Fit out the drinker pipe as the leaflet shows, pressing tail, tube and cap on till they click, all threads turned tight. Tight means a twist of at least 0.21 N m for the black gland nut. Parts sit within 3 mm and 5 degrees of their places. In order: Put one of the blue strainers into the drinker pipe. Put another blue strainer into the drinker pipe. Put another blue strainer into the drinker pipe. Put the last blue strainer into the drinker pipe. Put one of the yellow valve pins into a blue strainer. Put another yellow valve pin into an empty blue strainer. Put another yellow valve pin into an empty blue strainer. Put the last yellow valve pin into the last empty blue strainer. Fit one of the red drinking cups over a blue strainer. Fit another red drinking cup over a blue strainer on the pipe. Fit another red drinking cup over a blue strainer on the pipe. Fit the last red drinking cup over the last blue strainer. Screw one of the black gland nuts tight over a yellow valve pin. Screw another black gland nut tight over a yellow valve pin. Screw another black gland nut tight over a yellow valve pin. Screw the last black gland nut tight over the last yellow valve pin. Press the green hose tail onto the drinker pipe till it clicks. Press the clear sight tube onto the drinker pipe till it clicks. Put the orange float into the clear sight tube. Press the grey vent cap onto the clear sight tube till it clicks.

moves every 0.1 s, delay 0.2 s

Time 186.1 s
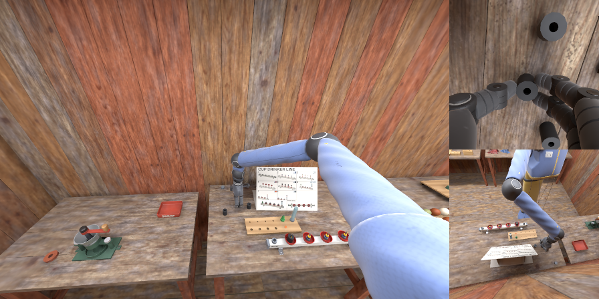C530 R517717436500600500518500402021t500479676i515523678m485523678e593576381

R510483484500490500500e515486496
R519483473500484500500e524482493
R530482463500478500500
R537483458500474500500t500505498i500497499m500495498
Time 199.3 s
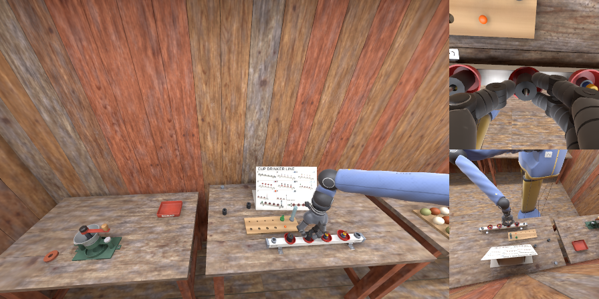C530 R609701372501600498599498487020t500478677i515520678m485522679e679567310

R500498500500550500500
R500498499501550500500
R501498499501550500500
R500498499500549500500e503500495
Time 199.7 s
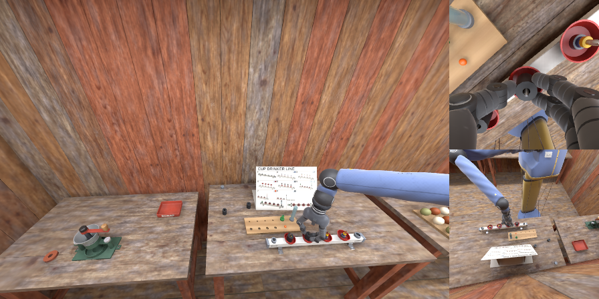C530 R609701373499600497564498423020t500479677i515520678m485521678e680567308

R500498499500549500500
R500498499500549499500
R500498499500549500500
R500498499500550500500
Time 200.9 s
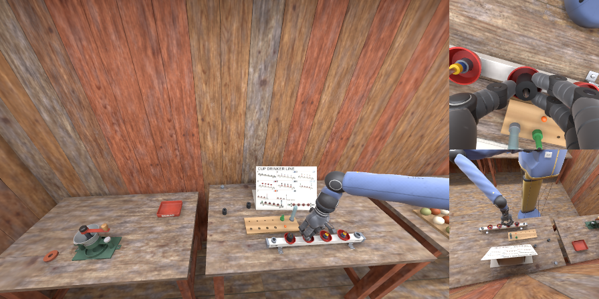C530 R610701372498600502402499480019t500479677i515520678m485521678e682568304

R498498499500547500500
R498498499500547499500
R498498499500547499500
R498498499500547500500
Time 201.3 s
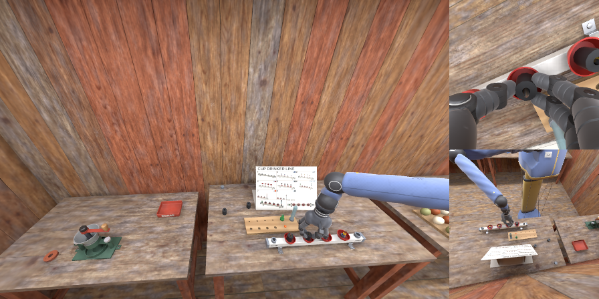C530 R610701372500600503412498548019t500478677i515520678m485521678e682568304

R499498500501547500500e499499503
R499498500501547500500
R498498500500548500500
R498498500500548500500
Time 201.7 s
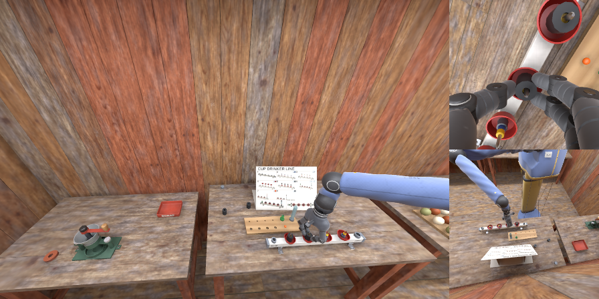C530 R609701372502600503463498593019t500478677i515520678m485520678e681568305

R499498500500544499500
R499498500500540499500e498499506
R499498500500527500500
R500498500500512500500
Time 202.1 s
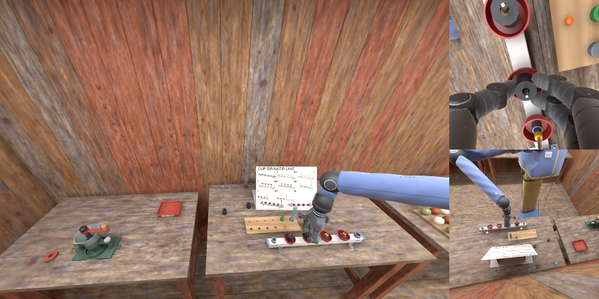C530 R609701372503600501536498593019t500478677i515520678m485520678e680568308

hold
hold
R500498499500498500500t500510497i500494498m500492497
R500497499500494500500t500502499i500498499m500498499
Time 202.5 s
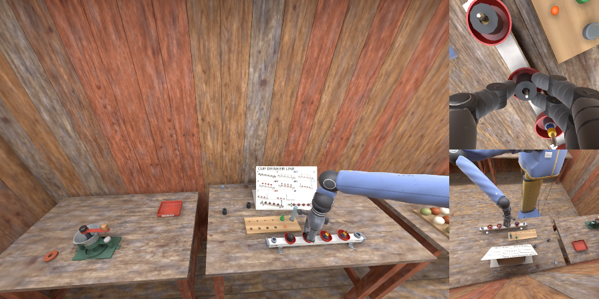C530 R609701372503600500546498589019t500478677i515519678m485520678e680568309

R500497499501483500500t500499500i500501500m500501500
R500497499501472500500t500498500i500502500m500502500
R500498499500462500500t500497500i500504500m500504500
R500498498500456500500t500496500i500505500m500506500
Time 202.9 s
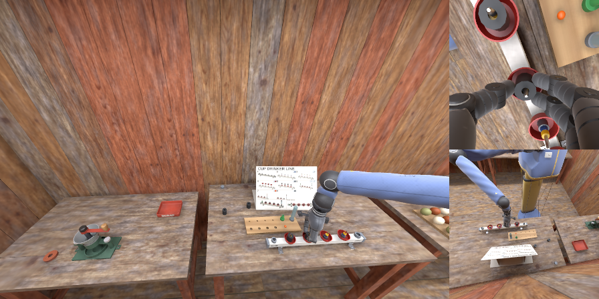C530 R609701372503600501530498595023t500476677i515521678m485521679e680568308

R500498499500454500500t500496499i500505500
R500499499500453500500e501497498
R500499499500453500500t500499499
R499498500500453500500
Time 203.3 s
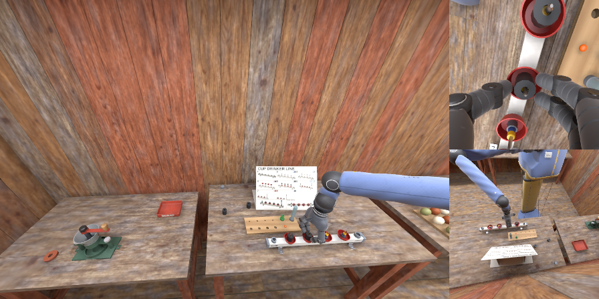C530 R609700372502600503467498594032t500472677i515526678m485527679e681568306

R500498498500453500500
R500498499500453500500
R500499499500453500500
R499499499500453500500
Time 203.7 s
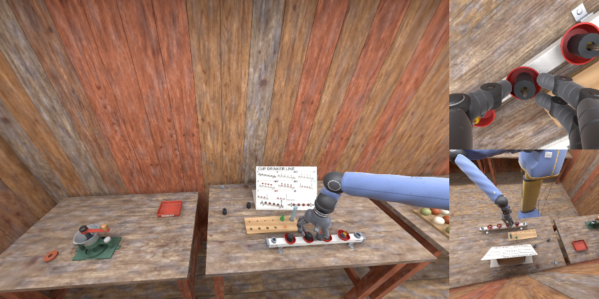C530 R610701372500600503410498543034t500471676i515527678m485528679e682568304

R499498499500454500500m500499499
R499498500500453500500e501498500
R499498500500453500500
R499498500500453500500
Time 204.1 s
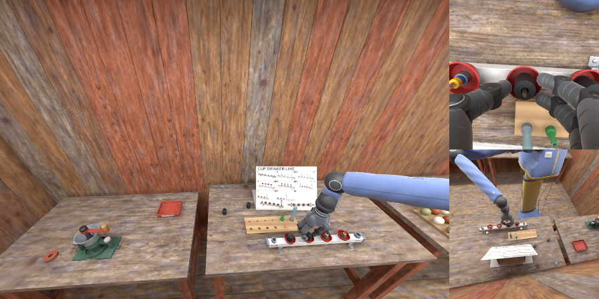C530 R610701372498600502401499484033t500471676i515527678m485527678e682568303

R499499499500452500500
R499499499500452500500
R499498499500451500500e499497505
R498498499500451500500
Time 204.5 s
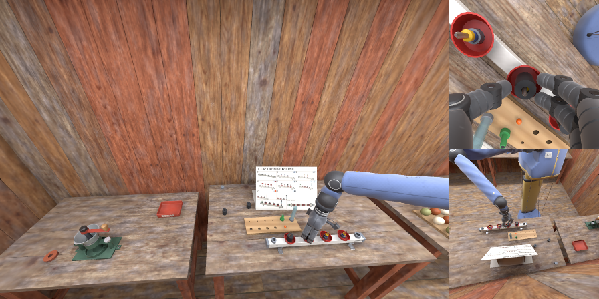C530 R610701373497600500443499418033t500471676i515527678m485526678e682568304

R498498500500451500500
R498499499500451500500
R498498499500451500500
R499498498500452500500
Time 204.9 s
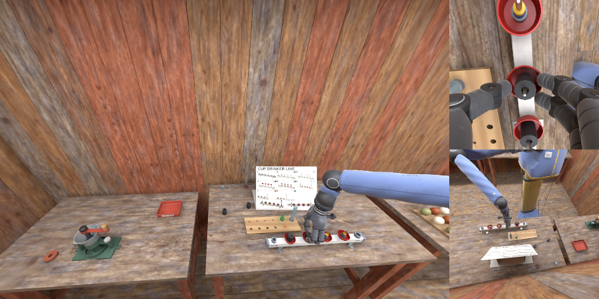C530 R609701373498600498512499401033t500471676i515527678m485526678e681567307

R499498498500451500500e499496505
R499498498500451500500
R498498499500451500500
R498499498500451500500
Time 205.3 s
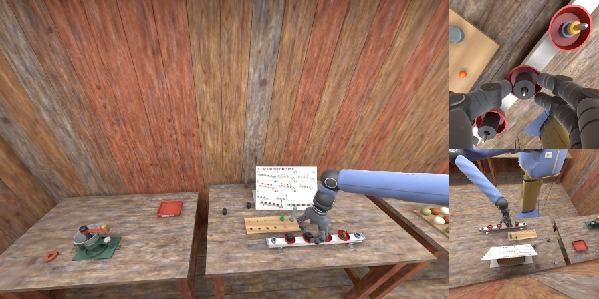C530 R609700373500600497575498434033t500471676i515527678m485526678e680566309

R499499498500451500500
R499498498500451500500
R499498498500451500500e499499502
R499498498500455500500
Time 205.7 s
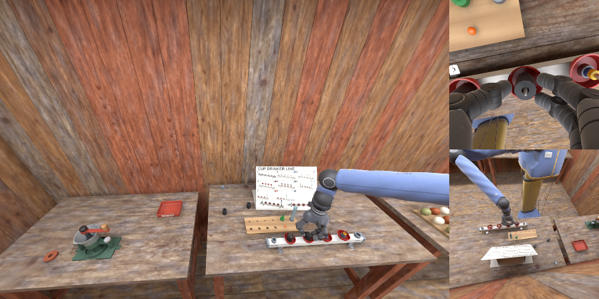C530 R609701372502600498600498501033t500471676i515527678m485526678e679567310

R499498498500460500500
R499499498500474500500
hold
hold
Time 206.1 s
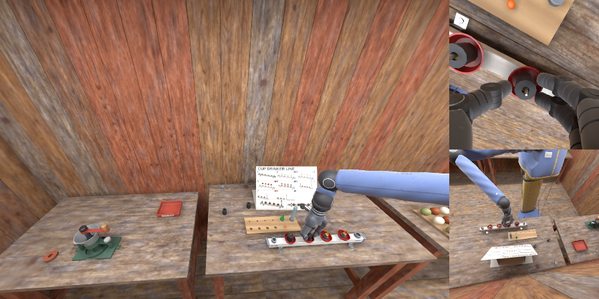C530 R609701372503600499585498552033t500471676i515527678m485526678e679566310

R499498499500502500500t500502500i500497500m500498500
R499498499500504500500t500505500i500495500m500496500
R499499499500505500500i500495500
R499499499500506500500t500504500i500495500m500496500
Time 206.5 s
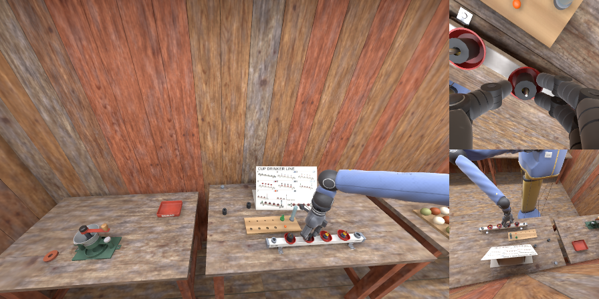C530 R609701372503600499584498554031t500472676i515526678m485526678e679566310

R499498499500513500500t500504500i500495500m500496500
R499498500500521500500t500499500i500495500m500496500
R499499500500533499500t500501500i500499500m500501500e500498503
R499499499500544499500t500506498i500497498m500497499
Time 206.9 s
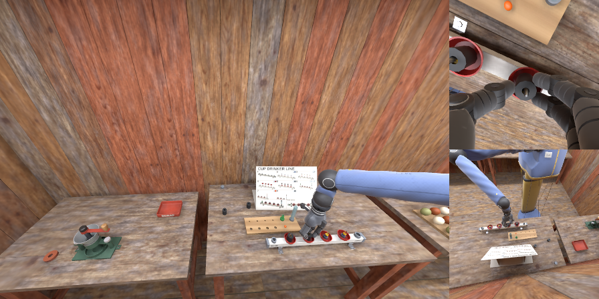C530 R609701372503600499592498540023t500476677i515521678m485522678e679566310

R499498499500549500500t500512496i500494497m500493497
R500498499500549500500t500514495i500491496m500489496
R500498500501549500500
R500498500501550499500i500490497e502500497
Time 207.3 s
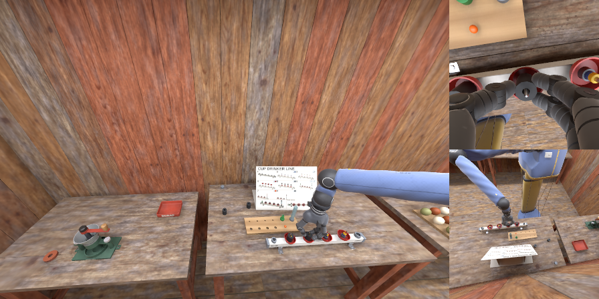C530 R609701372501600497597498477021t500478676i515520678m485522678e679566310

R500497499500550499500m500489497
R500497499500549500500
R500498499500549500500
R500498499501549500500e503499495
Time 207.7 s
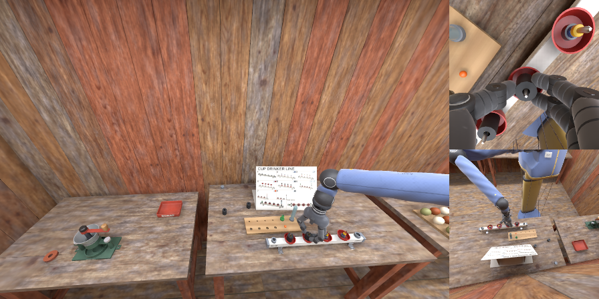C530 R609701373499600497549498413020t500478676i515519678m485521678e680567308

R500498499501549500500
R499498499500549500500
R499498499500549500500
R499498499500549499500
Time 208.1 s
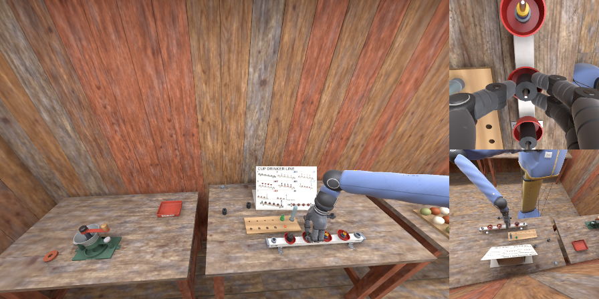C530 R610701373497600499478499402020t500478676i515519678m485521678e681567306

R499498499500549499500
R499498499500548500500
R499498499501547500500e502500496
R499498499501547500500
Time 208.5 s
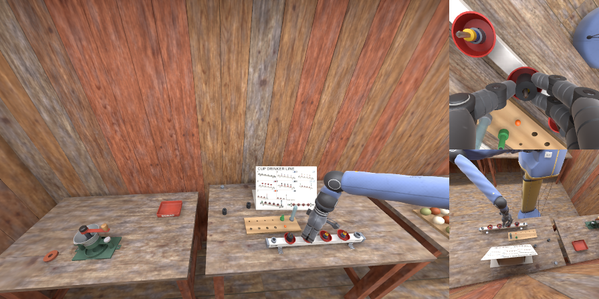C530 R610701373497600501420499441020t500478676i515519678m485521678e682568304

R499498499500547500500
R499498499500547500500
R499498499500548499500
R499498499501548499500e499498504
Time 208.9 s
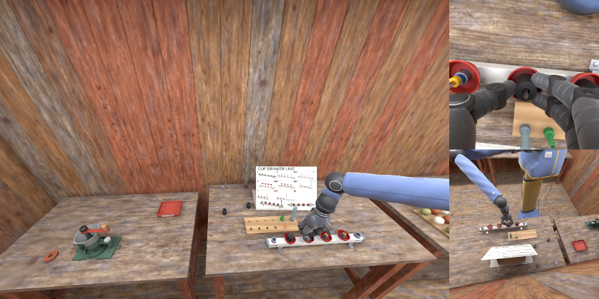C530 R610701372498600503400498497019t500478676i515519678m485521678e682568304

R499498500501547500500
R499497500501547500500
R499498500500548500500
R499498500500548500500
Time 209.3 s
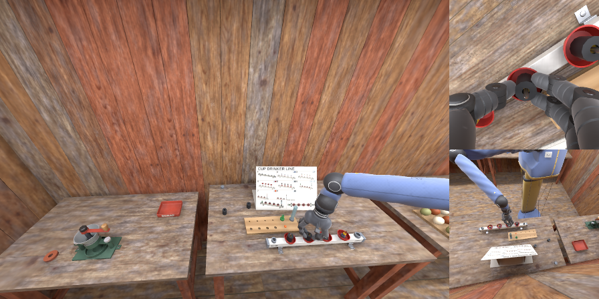C530 R610701372501600504428498569020t500478676i515519678m485521678e682568305

R499497500500547499500
R499498500500547499500
R499498500501547500500e498497505
R499498500501545500500
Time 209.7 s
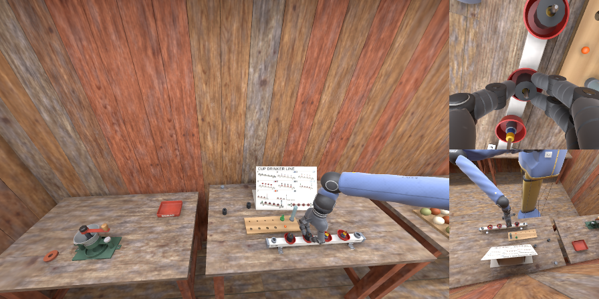C530 R609701372503600502481498598020t500478676i515519678m485520678e681568306

R499498500500540500500
R500498499500527499500
R500498499500512499500
hold
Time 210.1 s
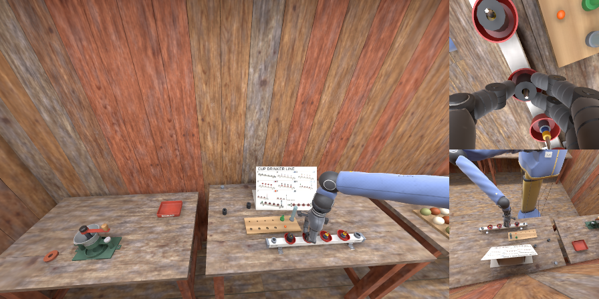C530 R609702372503600500544498590019t500477676i515518678m485520678e680568309

hold
R500497499501497500500t500509497i500495498m500494498
R500497499500494500500t500502500i500499500m500499500
R500497499500483500500t500499500i500501500m500501500
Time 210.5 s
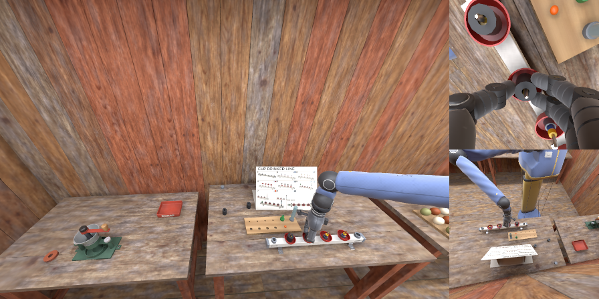C530 R609702372503600501546498589020t500477676i515519678m485520678e680568308

R500497499500472500500t500498500i500502500m500502500
R500497498500462500500t500497500i500503500m500504500
R500498498500455500500t500496500i500504500m500504500
R500499499500453500500
